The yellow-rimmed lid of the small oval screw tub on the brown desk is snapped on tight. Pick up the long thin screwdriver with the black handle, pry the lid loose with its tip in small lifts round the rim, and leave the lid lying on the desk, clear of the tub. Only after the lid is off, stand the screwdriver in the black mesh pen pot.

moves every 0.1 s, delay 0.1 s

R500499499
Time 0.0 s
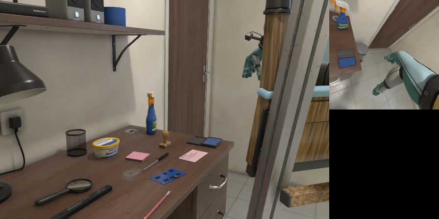C512 R599530571500600500471500596096t515488623i521606624m504606625r487607622l472604602e639421475

Rm500498500
Ri498500500m500481499r500489501l500498501
Ri496500500m500456485r500458494l502476507
Ri495500500m502445462r502437467l506446496
Rm502460457r503450448l507440468
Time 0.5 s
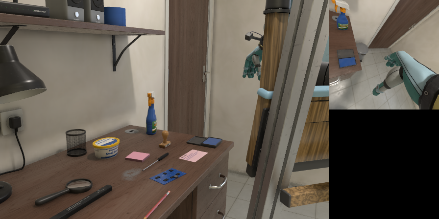C512 R599530571500600500471500596085t515488623i518605624m504571617r487576620l473588608e639421475

Ri498500500m502483470l505463455
Rl501489465
Rm500499494l500500486
R499499499i499500500m500500495r500501495l500501494
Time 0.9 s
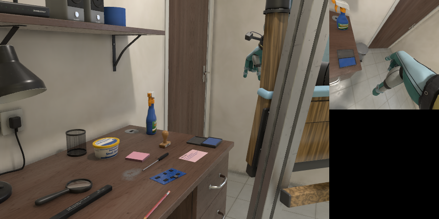C512 R599530571500600500471500596072t515488623i515605624m506543579r490539571l478538564e639421475

R489504494500498500500t500503501i500496501
R473513485500495500500t500507501i500493501
R462519479500492500500t500510501i500491501
R460520477500492500500t500511500i500490500
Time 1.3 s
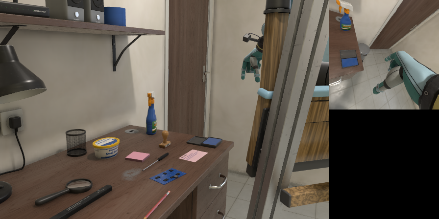C512 R595532569500600500468500595063t515493624i515599625m506543574r490540566l479539560e637420476

R462519478500492500500t500509499i500490496
R465518480500493500500t500509494i500490491
R467517482500493500500t500510488i500491487
R468515482500494500500t501511484i501491487
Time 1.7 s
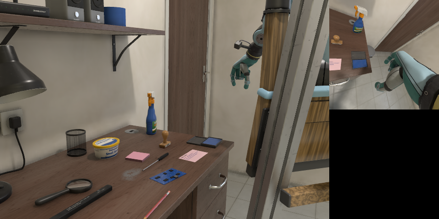C512 R582539562500600500460500592043t515506621i515584619m506543574r490540566l479539560e624419477

R467515482500493500500t501509488i501491492
R462518479501492500500t500509493i501491496e462502503
R458521477501491500500t500510498i501491499e461504506
R453524474501491500500t500505499
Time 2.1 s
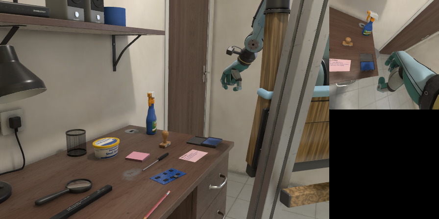C512 R571545556500600500452500588024t516519607i516573608m506543574r490540566l479539560e612419478

R451525473500490500500
R449526472500490500500
R449526472500489500500t500501500
R449527471500489500500
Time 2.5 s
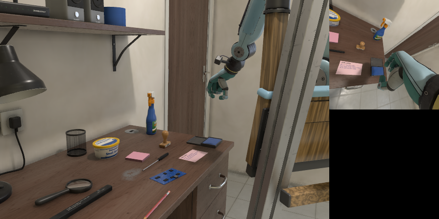C512 R555553548500600500443500582018t516523606i517568608m506543574r490540566l479539560e598421481

R449527471500489500500
R449526471500489500500i500498500
R449526471500490500500t501503499i501495498m500500498r500500498l500500498
R449526471500490500500t501500500i500499500m500501500r500500499l501500500
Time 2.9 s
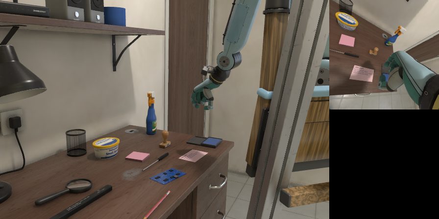C512 R538562538500600500433500574016t516524606i517567608m506543574r490540566l479539560e584425483

R449527471500490500500t501501500i500502500m500500501
R449527472500489500500r500500501l500500501
R449526472500489501500
R449526472500489501500
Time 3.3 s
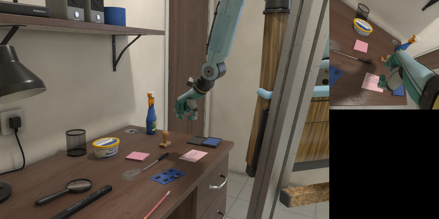C512 R522571529501600500425501566015t518525606i517568607m506543574r490540566l479539560e570432484

R449526472501490501500
R449526471501489500500
R450527471500490500500
R451529473500490500500e460529494
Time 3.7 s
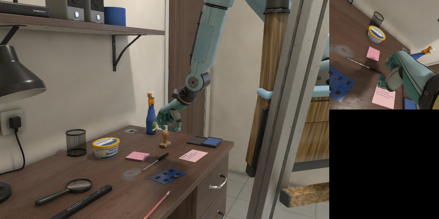C512 R505580520500600500417500556015t518526606i517568607m506543575r490540566l478539560e557439484

R455534475500491501500e460533495
R466543481500493501500
R479548487500495501500
R491536493
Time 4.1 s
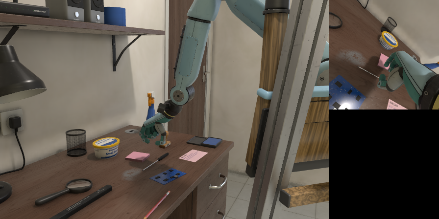C512 R491593512500600500412500548015t518526606i517568607m506543575r490540566l478539560e544450482

R497520497
hold
hold
hold
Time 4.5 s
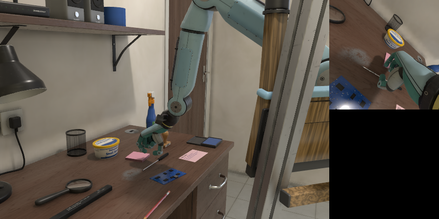C512 R489600511500600500411500546015t518526606i517568607m506543575r490540566l478539560e538458484

hold
hold
hold
R502498499
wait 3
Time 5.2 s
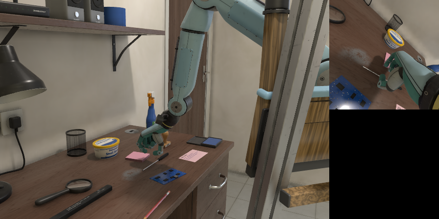C512 R490600511500600500411500546015t518526606i517568607m506543575r490540566l478539560e538458484

R501500499
R504506499t500503500i500497500
R507515498t500505499i501495499m500500499r500500499l500500499
R507522498t500501500i500499500m500501500r499500500l501500500
R505524499t500501500i500498500m500501500r499500500
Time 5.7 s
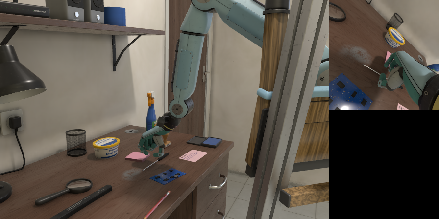C512 R491603511500600500411500546010t518529606i518565607m506543574r490540566l478539559e537459485

R502521499t500507498i501492497m500500498r500500498l500500498
R501517500t500499501i500499501m500499500r501500500l500500501
R501513499t500499501m500500501r500500501l500500501
R501510499i499504502
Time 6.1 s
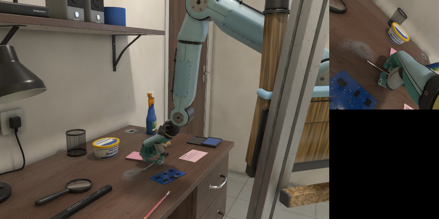C512 R491610511500600500411500546007t518531606i518562607m506543573r490540565l479539559e534465487

R501506499
hold
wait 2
Rt500503500i500496500
Rt500505500i501495500
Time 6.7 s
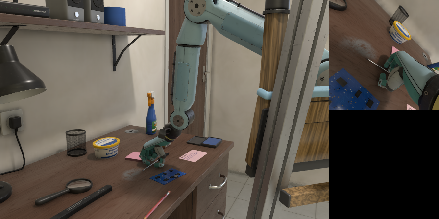C512 R492612511500600500411500546010t518529606i518564608m506544574r490540566l478539560e533468487

Ri501495500
Ri501495500
Rt500502500i500495500
Ri500495500
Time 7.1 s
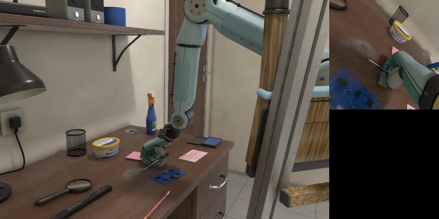C512 R492612511500600500411500546002t518534606i519559608m506544574r490540566l478539560e533468487

Rt500502500i500495500
Rt500503500i501495500
Rt500503500
Rt500503500
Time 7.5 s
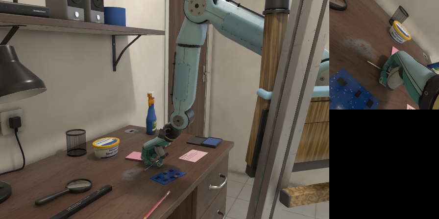C512 R492612511500600500411500546000t518536607i519553608m506544574r490540566l478539560e533468487

Rt500501498i500498498m500500499r500500499l500500499
Rt501504496i501495496m500500497r500500497l501500497
Rt501507495i501492495
R500499500m500500497r500500497l501501497
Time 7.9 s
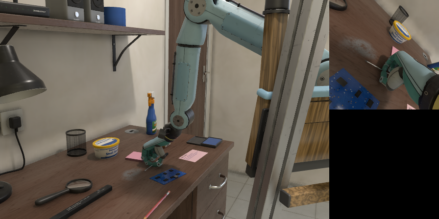C512 R492612511500600500411500546000t518538606i519551607m506544573r490540565l478539559e533468487

Rt501507497i501493497m500500497r500500497l501500497
Rt501504499i501496498m500500497
Rt500502499i500498499m500500497r500501497l500500498
Rr500501499l500501499
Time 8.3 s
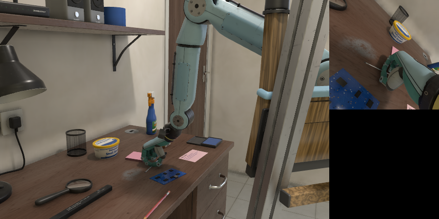C512 R492612511500600500411500546000t518538606i520550607m506544569r490540561l479539555e533468487

hold
Rt500504499i500497498m500500501
hold
hold
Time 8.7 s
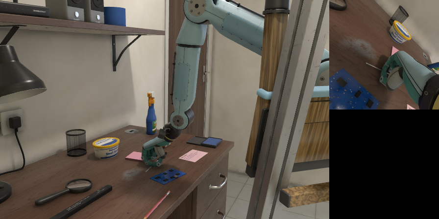C512 R492612511500600500411500546000t517538605i519550607m506544568r490541560l479540554e533468487

R501495499t501503499r500501501l500500501
R501491499i501496498m500500501
R501485499r500500501
R500480500m500500501r500500501l501499501
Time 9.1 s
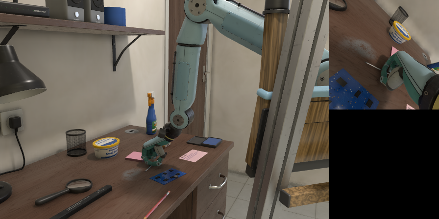C512 R492611511500600500411500546000t517539606i519551608m506544568r490541561l478540555e533467487

R500466500m500500501
R499453502
R494448510
R488453522500499500500
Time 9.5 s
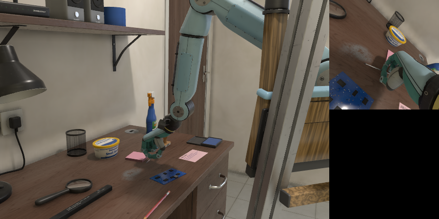C512 R491602511500600500411500546000t517539606i520550608m506544570r490541562l479539556e538459485

R481468535499499500500
R475481545499498500500
R471491551499498500500
R470495554499497500500
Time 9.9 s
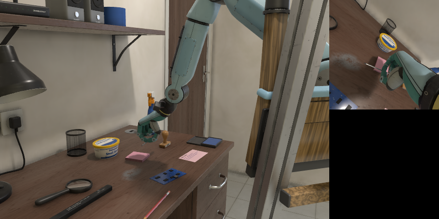C512 R486590521500600499411500545000t518539606i520550608m506544570r490541562l479539556e546452489

R470496555
R470496555499498501500
R469496554499498501500
R469497554499498501500
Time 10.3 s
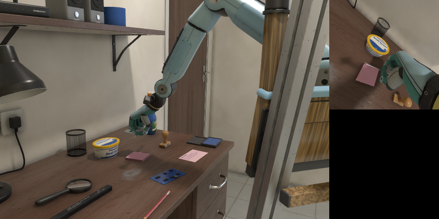C512 R475589538500600498410501543000t517539606i520550608m506544570r490541562l479539556e551460504

R469497554499498501500
R470497555499498502500
R470496555499498502500
R471499554499498502500
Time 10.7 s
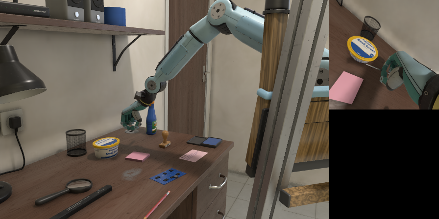C512 R464588556500600496409501540000t518539606i520550608m506544570r490541562l479539556e556474519

R473509547496498502500
R477523537492498503500
R485539521488499504500
R492548508486500504500
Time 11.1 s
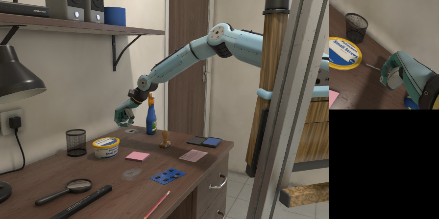C512 R455591571498600492407502538000t517539606i520550608m506544570r490541562l479539556e557496529

R497538500489500504500
R499521498
hold
hold
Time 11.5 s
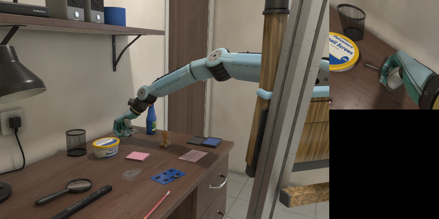C512 R452604573495598479407503537000t518538606i520550608m506544570r490541562l479539556e557515532

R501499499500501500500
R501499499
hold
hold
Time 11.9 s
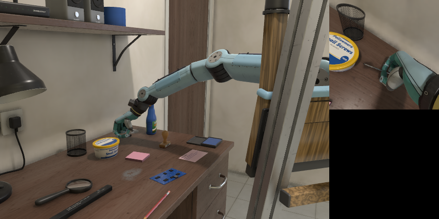C512 R452604573494597478407503538000t518538606i520550608m506544570r490541562l479539556e557516532

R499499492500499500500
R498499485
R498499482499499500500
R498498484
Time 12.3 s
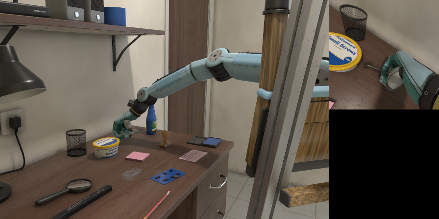C512 R452604570495597478407503537000t518538606i520550608m506544570r490541562l479539556e557515532

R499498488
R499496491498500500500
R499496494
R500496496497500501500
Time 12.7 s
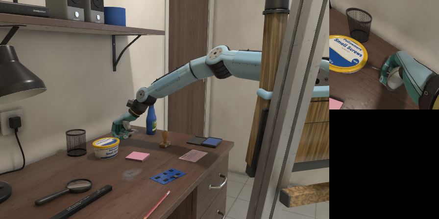C512 R451604566495597477407504537000t518538606i520550608m506544570r490541562l479539556e557512532

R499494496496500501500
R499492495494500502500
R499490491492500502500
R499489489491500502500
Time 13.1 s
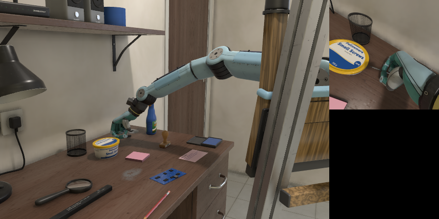C512 R451602565494596472407504537000t518538606i520550608m506544570r490541562l479539556e558513532

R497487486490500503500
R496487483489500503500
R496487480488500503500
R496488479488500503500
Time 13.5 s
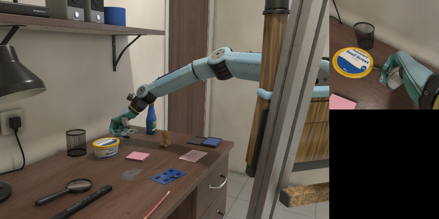C512 R450599560491592461407506536000t518538606i520550608m506544570r490541562l479539556e560514533

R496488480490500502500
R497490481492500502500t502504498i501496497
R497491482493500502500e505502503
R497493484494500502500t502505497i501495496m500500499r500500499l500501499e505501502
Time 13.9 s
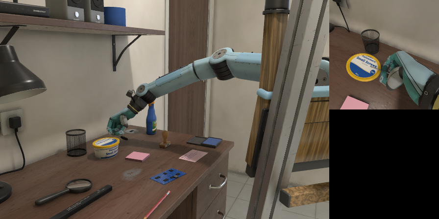C512 R448595553489587451407508535000t518538606i520550608m506544570r490541562l479539556e561514534

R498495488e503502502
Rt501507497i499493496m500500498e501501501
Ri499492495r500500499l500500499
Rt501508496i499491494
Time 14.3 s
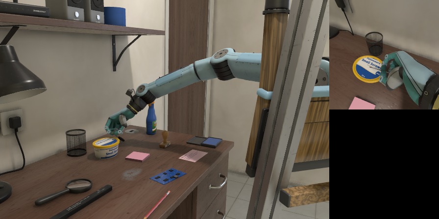C512 R448594550488584448407508535000t519538606i523550608m506544568r490541561l479540555e562514534

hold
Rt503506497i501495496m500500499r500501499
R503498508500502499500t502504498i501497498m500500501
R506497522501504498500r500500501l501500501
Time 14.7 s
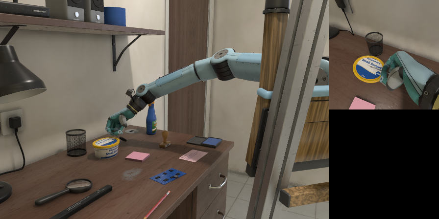C512 R448594550488584447407508535000t518538606i519550608m506544567r490541560l478540554e562515535

R510498535504506496500
R511502540507505496500t502505498i501496497m500500501
R510508535511504495500
R507514524515502496500t502506497i501495496
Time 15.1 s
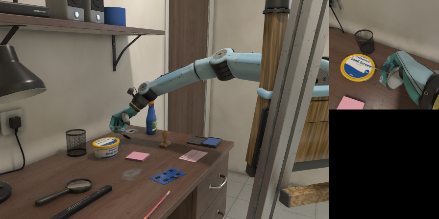C512 R450594561488587452409510541000t518538606i520550608m506544569r490541561l479540555e561515534

R504518513517501495500
R502521505518501496500i499494496m500500499
R501518501515500496500i498493495r499500499l500500499
R500511499t501507496i498492494
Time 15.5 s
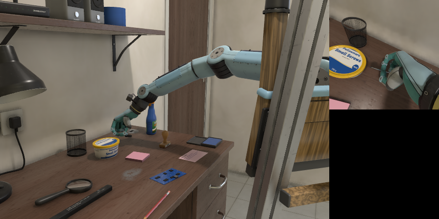C512 R451601566492595469410507544000t519538606i522550608m506544569r490541561l479540555e559512532

Rt502505498i500495497
Rt501503499i500496498
R501499499t501504498m500500501r500500501l500500501
hold
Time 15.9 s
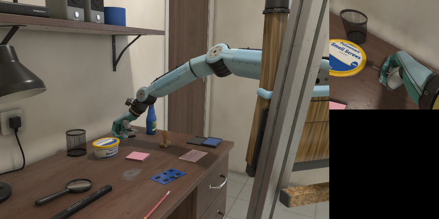C512 R452603567493596474410506544000t518538606i519551608m506544568r490541560l479540555e557511531

R501498498501499501500
R499498494502494502500
R498498489503489502500t501505497i501495496
R498498486503489502500
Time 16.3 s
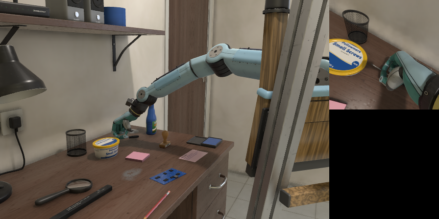C512 R451603566493597475409504541000t518538606i519551608m507543569r490541561l478540556e558511532

R498498486501493501500t501506497i501494496
R498497489
R498496492498499501500t502507496i502493495m500500499r500500499l501500499
R499496495
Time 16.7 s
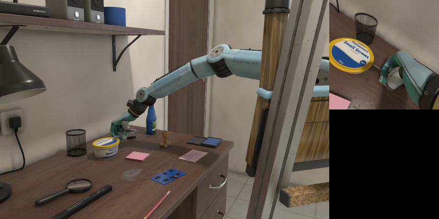C512 R451603562494597476406502533000t518538606i519551608m507543569r490541561l478540556e559511532

R500495496497500501500t501509496i502491494m500501498r500501498
R500494496496500501500
R499492495494500501500t501510495i502490493l500501499
R499490493493500502500
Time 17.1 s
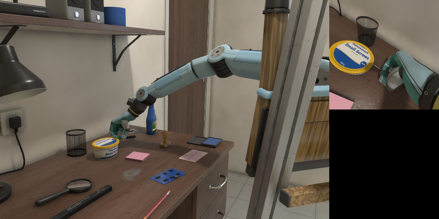C512 R450602560493596472406503533000t518539606i519551608m507544567r490542560l479540555e559512533

R498488491492500502500t501511494i502489492m500500499r500500499l500500499
R499490493494500502500
Rt502512493i503488491m500500498r500500499l500500499
R501497498
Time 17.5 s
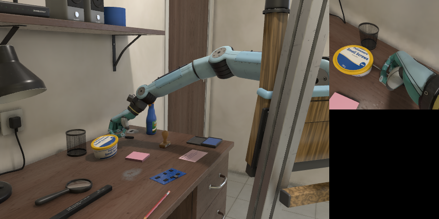C512 R449599558491593465406503533000t519539606i520551608m507544566r490542559l478541553e560513533

Rt502513492i503487490r500501498l500501499
hold
Rt502514491i503486489m500500499l501501499
hold
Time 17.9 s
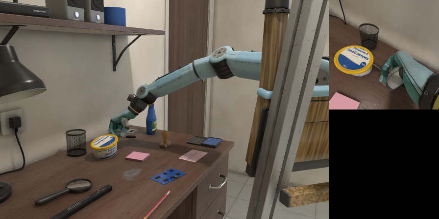C512 R450599558491593464406503533000t518539606i519551608m507544565r490543557l478542552e561513534

hold
R500498498
hold
Rt502515491i503485489m500501499r500501499l500500499
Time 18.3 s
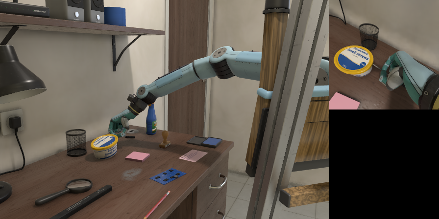C512 R450599558491593464406503533000t519539606i520551608m507544564r490543557l479542552e561513534

hold
hold
R498494496499497504500
R496490492498494507500
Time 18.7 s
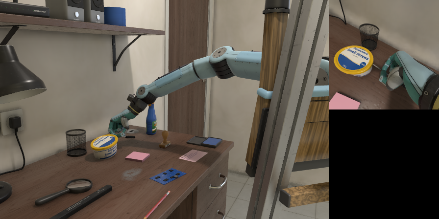C512 R449599558491593464406503533000t519539606i519551608m507545563r490543556l478542551e561513534

R494487489495492508500
R493487486493491506500
R492487485492491505500
R492488482492491503500
